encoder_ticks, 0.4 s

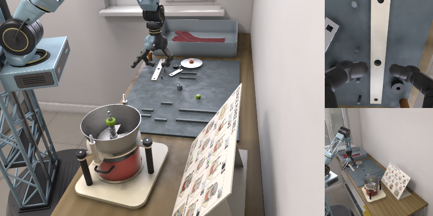R joints 4 44 33 116 -44 32 -102, 594 224 33, 0 0 -100, -95 31 0, 35, tips 0 -31 158, 30 125 157, 0 28 160, -30 124 157. Torso joints 485. Base. Camera 494 -1171 711, 6 83 -56, 99 -12 -7
2089,2544,2420,3373,1551,2418,891,35,0,-31,158,30,125,157,0,28,160,-30,124,157,485,0,0,2048

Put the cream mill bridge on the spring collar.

2077,2558,2404,3371,1537,2402,903,23,0,-26,158,30,124,158,0,21,160,-30,124,158,485,0,0,2048
